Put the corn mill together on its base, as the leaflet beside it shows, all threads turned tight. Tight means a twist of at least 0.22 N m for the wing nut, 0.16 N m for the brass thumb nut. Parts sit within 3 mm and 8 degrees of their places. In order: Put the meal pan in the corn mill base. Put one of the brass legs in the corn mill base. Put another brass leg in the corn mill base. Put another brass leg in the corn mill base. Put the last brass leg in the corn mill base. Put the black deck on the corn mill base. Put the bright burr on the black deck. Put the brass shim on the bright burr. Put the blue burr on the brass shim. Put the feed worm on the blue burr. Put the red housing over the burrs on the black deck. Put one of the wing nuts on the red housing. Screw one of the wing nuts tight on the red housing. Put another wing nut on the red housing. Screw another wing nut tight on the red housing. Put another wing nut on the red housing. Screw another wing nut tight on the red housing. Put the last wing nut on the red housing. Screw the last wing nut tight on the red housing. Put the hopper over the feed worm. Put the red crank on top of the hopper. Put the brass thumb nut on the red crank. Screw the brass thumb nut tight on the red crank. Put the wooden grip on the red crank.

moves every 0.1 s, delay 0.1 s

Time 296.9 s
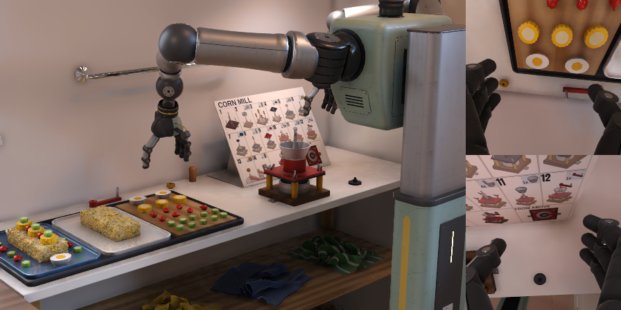C515 R577634902483597519576500565091t500445645i523554647m500554647r477554647e660545879 L454651794489597524422507437109t500564644i523438647m500438647r477438647e474556707

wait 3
Li500498500r500498500
Lt500503501i500491498m500497500r500491498
L501499499t500507501i500474492m500493500r500474492
Lt500509501i500471489m500490500r500470489
Lt500507500i500473487m500492500r500473487
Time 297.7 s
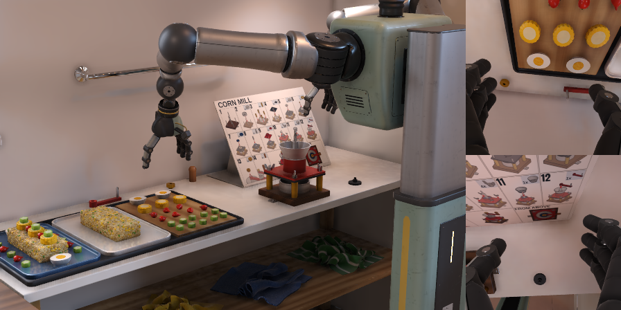C515 R577634902483597519576500565091t500445645i523554647m500554647r477554647e660545879 L454651794489597524423507437115t500567645i523427645m500434647r477427645e473556708

Lt500505500
Li500492494r500492494
Li500495496r500495496
hold
L499500500t500497500m500503500
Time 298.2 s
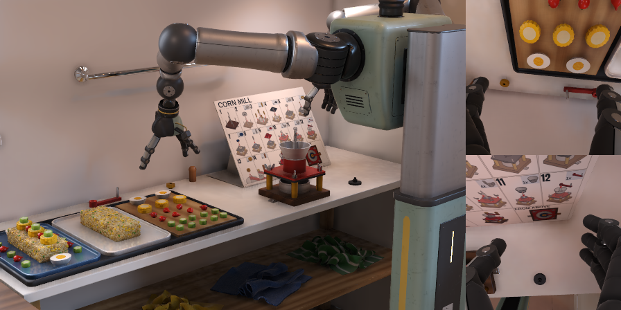C515 R577634902483597519576500565091t500445645i523554647m500554647r477554647e660545879 L454651794489597524423507437126t500576645i523400631m500426646r477400631e473556708

L495502502t500493500m500507500
L491503504t500491500m500510500
L490504505t500490499m500510500
L490504506500500501500t500491499m500510500
L490504505t500492500m500510500
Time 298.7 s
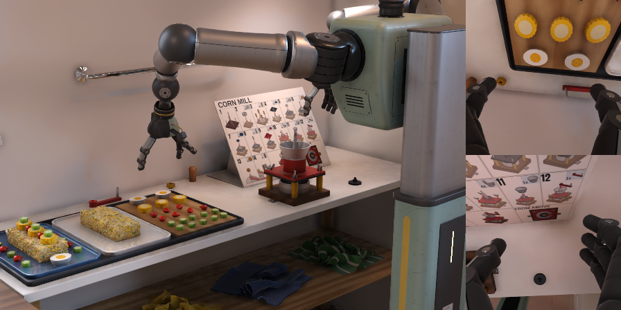C515 R577634902483597519576500565091t500445645i523554647m500554647r477554647e660545879 L450653796489597524423507437112t500566646i523397629m500437647r477398629e473556710

L489505505t500493500m500511500
L487506506499500501500t500494500m500511500
L486505507t500493500m500511500e500499519
L486506508t500493500m500511500
L485506508500500501500t500492500m500512500
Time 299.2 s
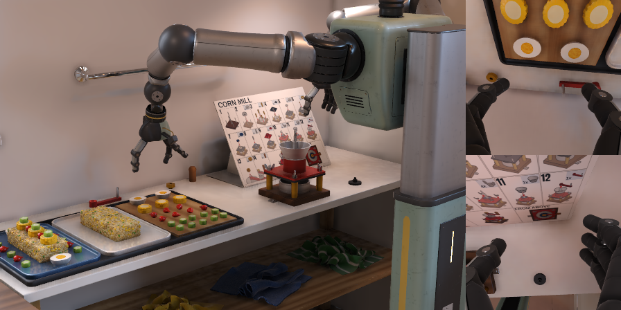C515 R577635902483597519576500565091t500445645i523554647m500554647r477554647e660546879 L443656799488597523422505437086t500556645i523397629m500453647r477398629e473557717

L485506507t500491500m500512500
L485506507499500501500t500491500m500512500
L486506507499500502500t500491500m500512500
L486506507t500491500m500507500
L485507506t500492500m500505500
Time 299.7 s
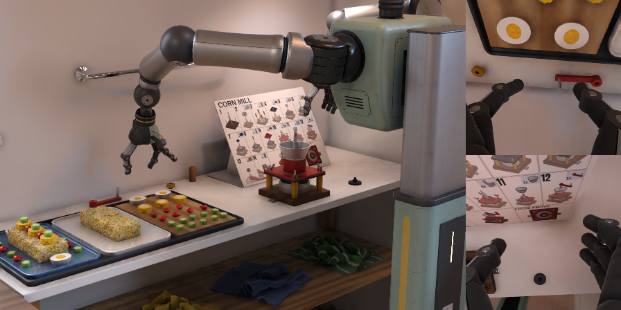C515 R577634902483597519576500565091t500445645i523554647m500554647r477554647e660546879 L435660804487597522422503437057t500545646i523397629m500470647r477398629e473559725

L486506507500500501500t500491500m500504500
L486506507t500489500
L487505506499500501500t500488500
L488505506t500498499m500504499
L489505506t500494498i500502502m500511497r500503502
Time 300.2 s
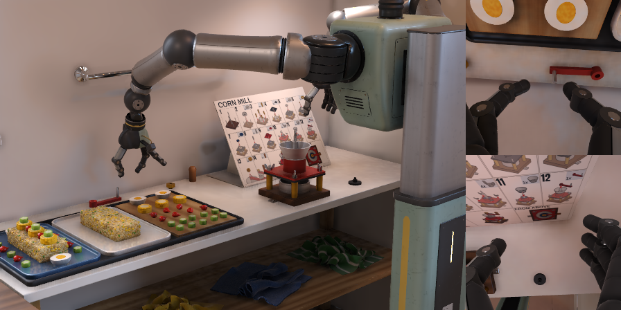C515 R577634902483597519576500565091t500445645i523554647m500554647r477554647e660546879 L426664808485597521422502437038t500532646i523397629m500476647r477398629e474563734

L488505505500500501500t500496499i500501500m500499500r500500499
L489504505m500501500r500499499
L491503504500500501500t500492499i500501501m500507498r500502502
L493502504t500498501i500498498m500497501r500499500
L495503503i500496496m500495501
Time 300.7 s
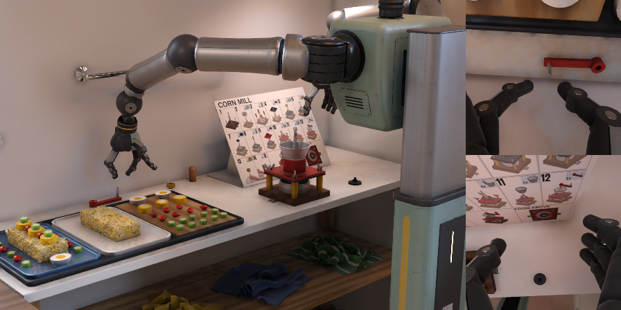C515 R577635902483597519576500565091t500445645i523554647m500554647r477554647e660546879 L419667811485597520422501437023t500524644i523401633m500484645r477399630e476567744

L495502502t500501501
L495501502
L496501501499500501500
hold
L500500499
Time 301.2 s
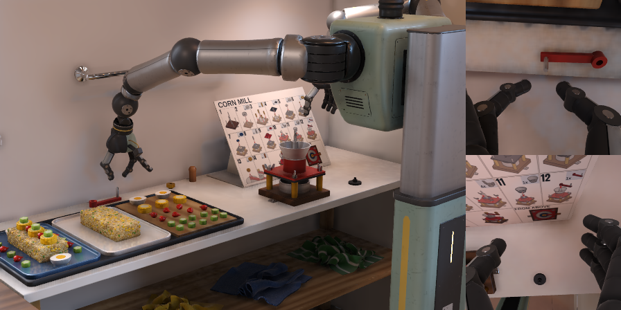C515 R577634902483597519576500565091t500445645i523554647m500554647r477554647e660546879 L416669813484597520422500437030t500525645i523402633m500478646r477398629e477569748

hold
hold
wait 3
L501498498
hold
hold
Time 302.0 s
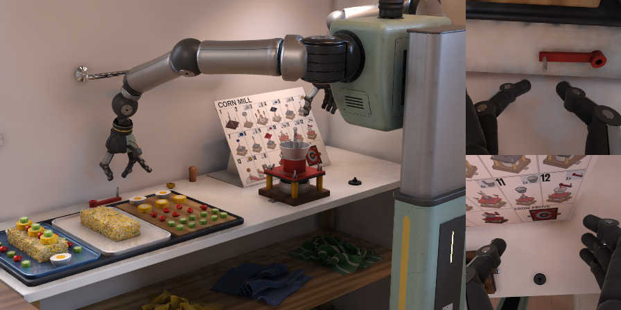C515 R577635902483597519576500565091t500445645i523554647m500554647r477554647e660546879 L416669813484597519422499437030t500525645i523402633m500477646r477398629e477569748

hold
L500514500500497500500t500496500m500503500
L499529501500495500500t500494500m500505500
L500529501500496500500t500494500
L500521500t500494500m500505500
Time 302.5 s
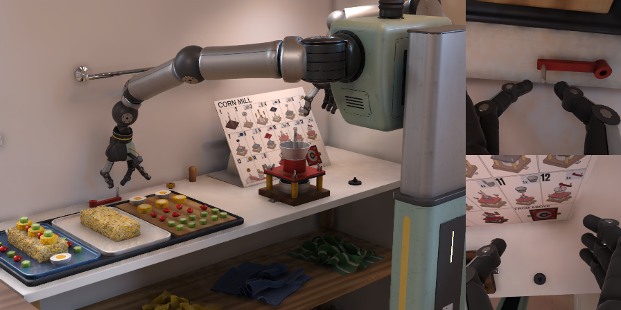C515 R577634902483597519576500565091t500445645i523554647m500554647r477554647e660546879 L415677813483597518425499434023t500521645i523402633m500480646r477398629e479574752

L501510498t500494500m500505500
L502503498t500494500m500505500
Lt500494500m500505500
Lt500494500m500505500
Lt500494500m500505500
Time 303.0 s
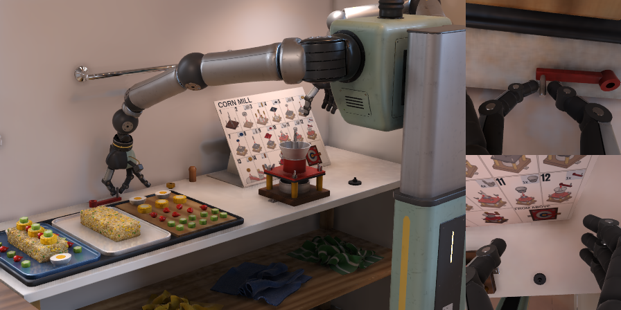C515 R577634902483597519576500565091t500445645i523554647m500554647r477554647e660546879 L415682813483597518426499433008t500513645i523402633m500487647r477398629e481579754

Lt500494500m500505500
Lt500488494i500497497m500517492r500501501
Lt500478487i500500499m500533479r500504503
Lt500470479i500503502m500544465r500507506
Li500504503m500543466r500506505
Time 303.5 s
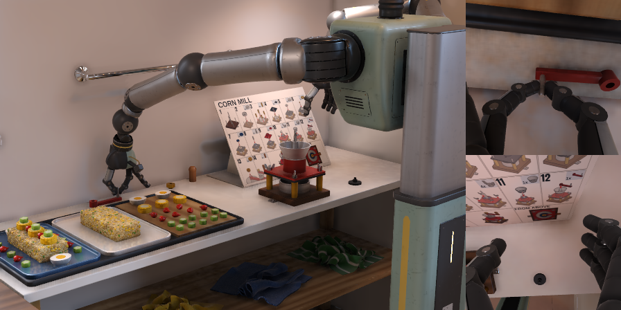C515 R577635902483597519576500565091t500445645i523554647m500554647r477554647e660546879 L415682813483597518426499433001t500509645i523404635m500490646r477400632e481579754

L501495498t500471481i500504503m500544467r500506505
L502481498501501500500r500506505
L502465498502502501500i500501500r500506504e491473486
L504452498503506502500
L508446498503509503500r500504502
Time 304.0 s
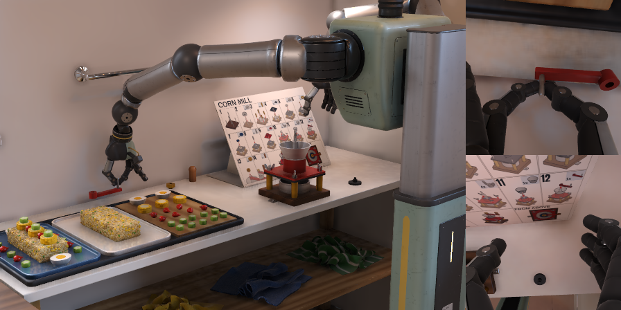C515 R577634902483597519576500565091t500445645i523554647m500554647r477554647e660545879 L415669813482596522422500437000t500505643i523414642m500495644r477410639e477568746

L516449499504511504500i500498498m500538470r500505503
L525452501505513504500r500505503
L528467502503511502500r500505503
L517486501501506500500
hold
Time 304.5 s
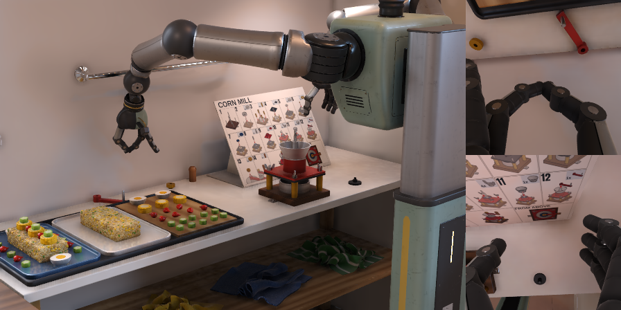C515 R577634902483597519576500565091t500445645i523554647m500554647r477554647e660545879 L426649814482593531412499452000t500505643i523416643m500495644r477416643e474556730

Lr500502501
Lt500477485i500497498m500534475r500504502
L501498499t500483489i500501500m500527482r500506503
L501499498t500488493i500501501m500520488r500507503
L499509494501502499500t500493494i500497498m500514491r500501500
